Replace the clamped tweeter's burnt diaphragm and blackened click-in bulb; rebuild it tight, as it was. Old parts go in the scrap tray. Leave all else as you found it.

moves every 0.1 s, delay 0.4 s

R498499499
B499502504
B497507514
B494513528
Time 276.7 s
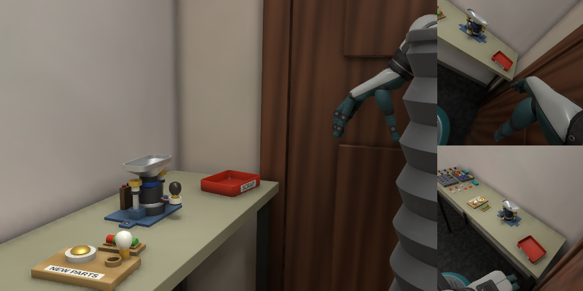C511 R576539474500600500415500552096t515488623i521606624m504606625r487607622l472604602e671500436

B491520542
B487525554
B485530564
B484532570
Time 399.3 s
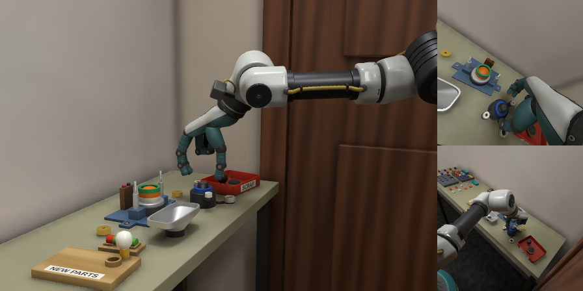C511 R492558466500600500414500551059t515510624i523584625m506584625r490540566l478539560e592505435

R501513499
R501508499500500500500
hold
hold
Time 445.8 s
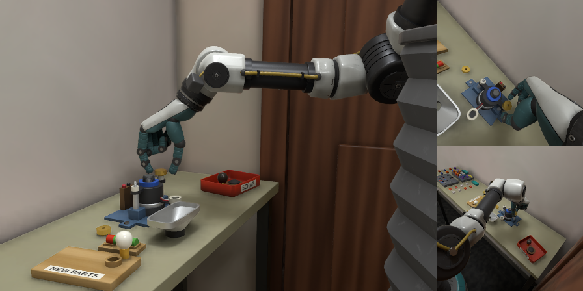C511 R472553462500600500401500515020t515523624i515571625m507544568r490542559l478541554e575505445

R475498458500494500500r500500502
R473500455500493500500r500500502
R473501454500493500500m500500501l500500501
R474503456500493500500
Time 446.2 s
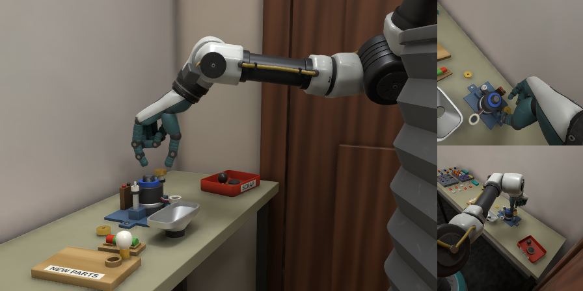C511 R468549455500600500401500511019t515523624i515571625m506544572r490541564l479539558e570508438

R479511463500493500500
R484520471500494500500
R491529483500495500500
R496532491500495500500
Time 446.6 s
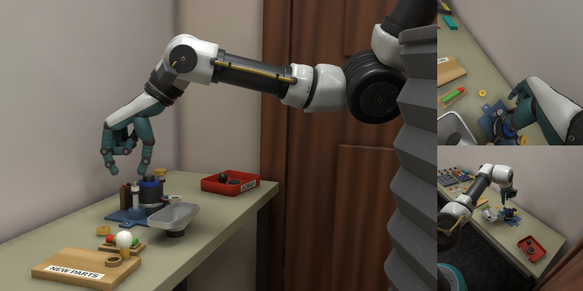C511 R457550437500600500400500502019t515523624i515571625m506543574r490541566l479539559e557513421

R500526497500496501500
R500516498500498501500
R501507499
hold
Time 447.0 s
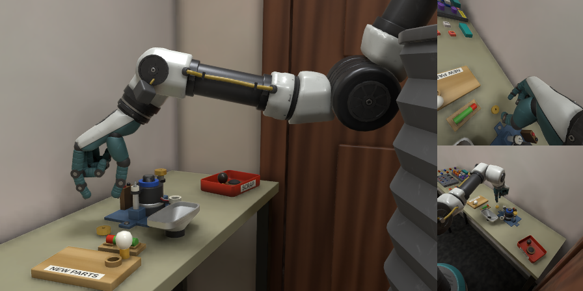C511 R451560427501600500400501493019t515523624i515571625m506543574r490541566l479539560e552514413

hold
hold
hold
R502501500500499500500
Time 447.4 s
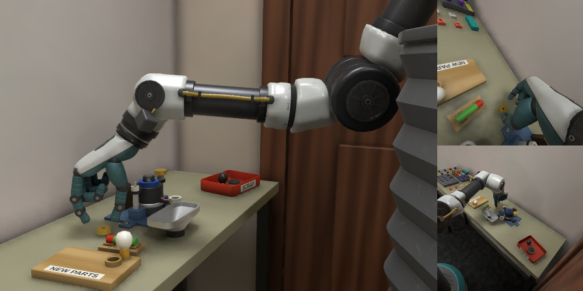C511 R450566426500600500400500490019t515523624i515571625m506543574r490541566l479539560e552514412

R503503500
R504506500
R503508499
R502508499
R501505499
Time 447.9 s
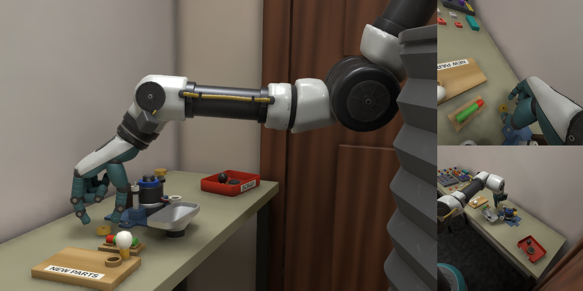C511 R451567427500600500401500489019t515523624i515571625m506543574r490541566l479539560e552514412

R501501499
hold
hold
Rt500504500i500495500
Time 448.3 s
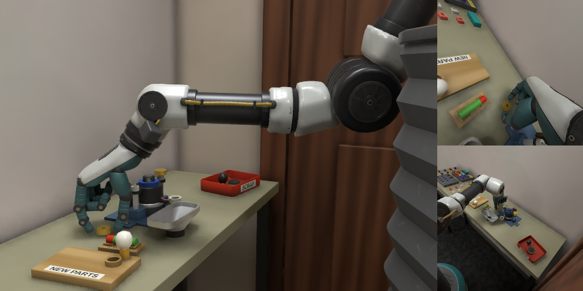C511 R452571427500600500401500489019t515523624i515571625m506543574r490541566l479539560e552514412

hold
Rt500504500i500495500
Rt500504500i500495500
Rt500504500i500495500
Ri500494500
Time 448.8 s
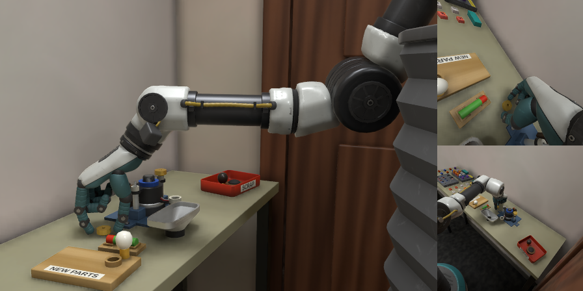C511 R452571427500600500401500489015t515526624i515567626m506543574r490541566l479539560e552514412

Rt500501500i500496499
Rt500506498i501492497m500500499r500500498l500500499
Rt501512497i502488496m500500497r500500497l501500497
Rt501514496i502488496
Rt501514496m500500497r500500497l501501497
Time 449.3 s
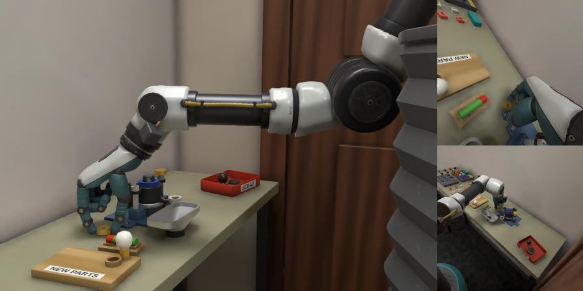C511 R452571427500600500401500489010t515528625i515564626m506543574r490541566l479539560e552514412

Rm500500497r500500497l501501497
Rm500500497
Rm500500497r500500497l500500498
hold
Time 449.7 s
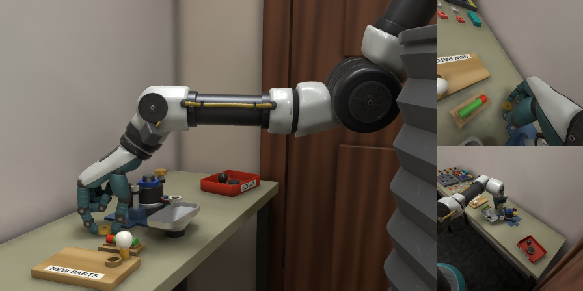C511 R452571427500600500401500489009t515529624i515562625m506544572r490541564l479539557e552514412

Ri502488496m500500497r500500497l500500498
R500495499
R500490499
R501482499500498500500m500500497r499501498l500501499
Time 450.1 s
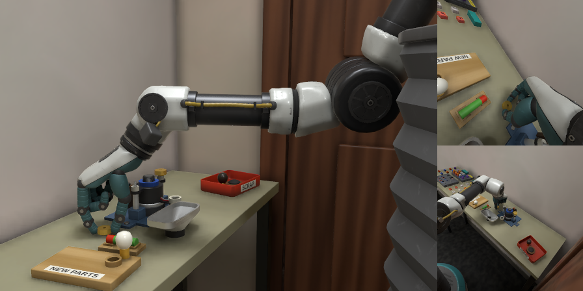C511 R452571427500600500401500489009t515529624i515562625m507544568r490541560l479540554e552514412

R502476500500497500500
R502465501500495500500
R504459504500494500500m500501499r500501499l500501499
R510463512500494500500
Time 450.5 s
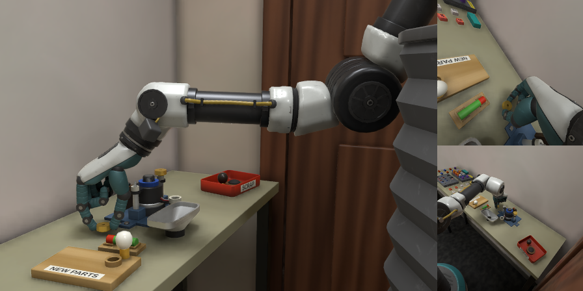C511 R452568427500600500401500489009t515530624i516563625m507544565r490541558l479540552e553514413

R516474520500494500500
R520484527500494500500
R522492529500494500500
R518498523500496500500
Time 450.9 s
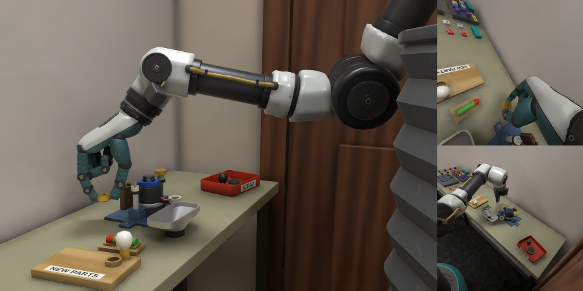C511 R453554429500600500402500481009t515530624i516563625m507545563r490542556l478542551e554513419

R512499514500497500500
R505499505
hold
hold
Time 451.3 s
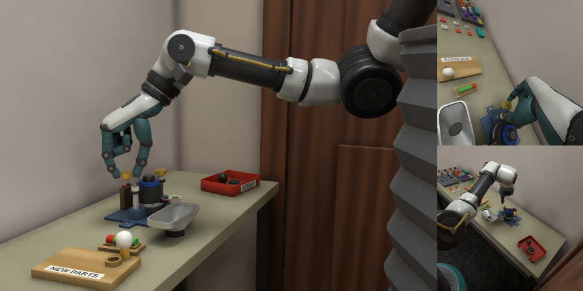C511 R461550440500600500404500473009t515530624i516563625m507545563r490542556l478542551e562509433

hold
R501498500
hold
hold
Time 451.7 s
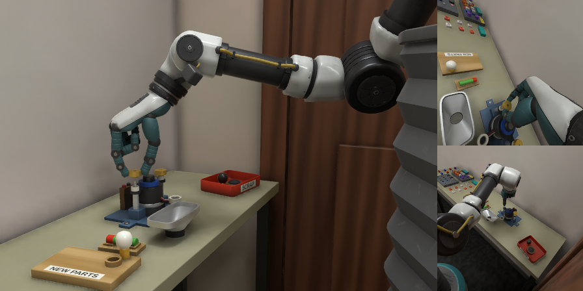C511 R462550442500600500404500472009t515530624i516563625m507545563r490542556l478542551e563508435

hold
hold
R500499499
R501500499
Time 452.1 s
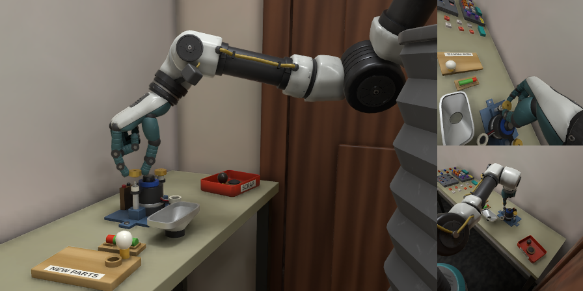C511 R463550442500600500404500472009t515530624i516563625m507545563r490542556l478542551e563508436

R501501499
R501503499
R500503499
R500503499
R500502499
R501503499
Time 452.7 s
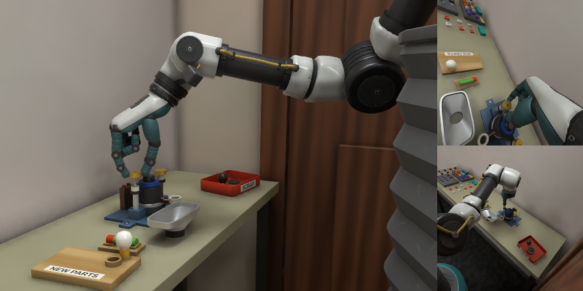C511 R463551442500600500404500472009t515530624i516563625m507545563r490542556l478542551e564509435

R501503499
R501503499
hold
hold
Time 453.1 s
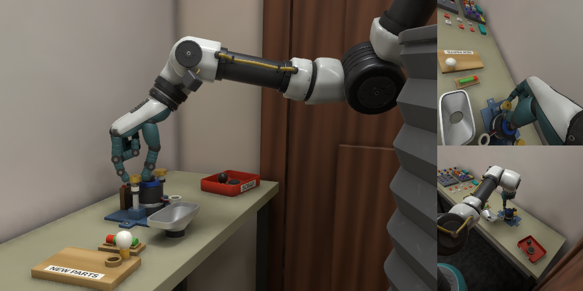C511 R463553442500600500404500472009t515530624i516563625m507545563r490542556l478542551e563509435

R501499499
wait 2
R501499499500519499500
R501500499500539499500
R501499499500549500500
R501499499501549500500
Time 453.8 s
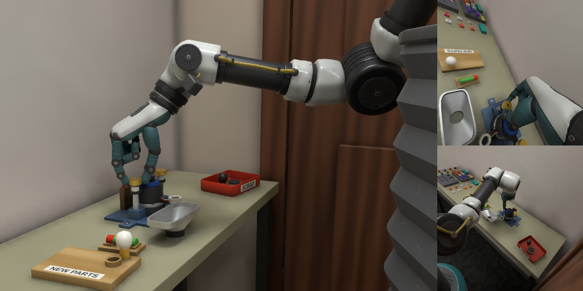C511 R463554442500600500404500472009t515530624i516563625m507545563r490542556l478542551e563509434

R500500499501549500500t503512497r500501499
R500499499501550500500
R500499499501549500500
R500499499501546500500
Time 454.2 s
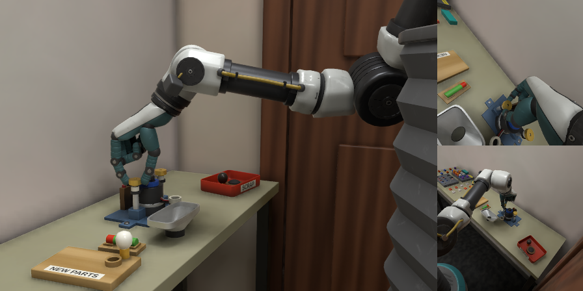C511 R463554442500600499403500523009t515530624i516563625m507545563r490542556l478542551e564515421

R500499498501530500500
hold
R500499499
hold
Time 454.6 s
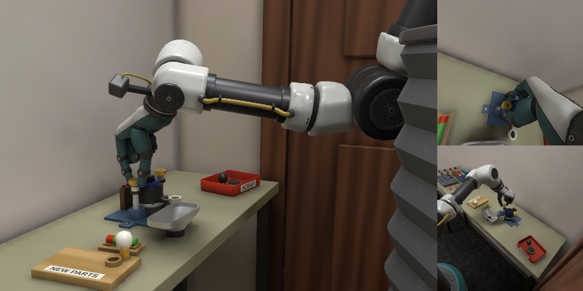C511 R463554442500600500440500580009t516530624i516563625m507545563r490543556l478542551e555516407

hold
Rt501506499i501494499
R500498499t499500500i500499500
Rt500498500i500502500
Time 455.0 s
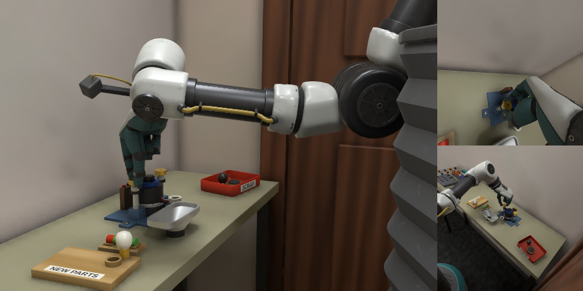C511 R463554442500600500456500590009t516530624i516563625m507545563r490543556l478542551e553515405

R500499499t500496500i500504500
hold
R501499498500499500500i500502500
R504499495500493500500i500501500m500499505r500499504l500498504
R507499493500485500500i500501500m500498507r500499503l500499503
R513499497500481500500m500498507r500498507l501498506
